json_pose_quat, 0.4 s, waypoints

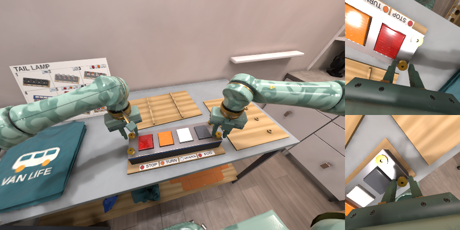R 411 -275 876, 0 0 -100, -48 -88 0, 32. L 496 77 879, 0 0 -100, -19 98 0, 32. Base. Head -14 46. Camera 190 -20 1269, 68 -17 -72, -25 -97 0
{"right": {"position": [0.411, -0.275, 0.876], "rotation": [0.001, 0.968, -0.249, -0.001], "gripper": 0.032}, "left": {"position": [0.496, 0.077, 0.879], "rotation": [0.002, -0.095, 0.996, 0.000], "gripper": 0.032}, "base": [0.000, 0.000, 0.000], "head": [-0.249, 0.797]}

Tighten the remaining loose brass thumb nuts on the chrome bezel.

{"right": {"position": [0.411, -0.275, 0.877], "rotation": [0.002, 0.983, 0.182, -0.001]}, "left": {"position": [0.495, 0.077, 0.879], "rotation": [0.002, -0.489, 0.872, 0.001]}}
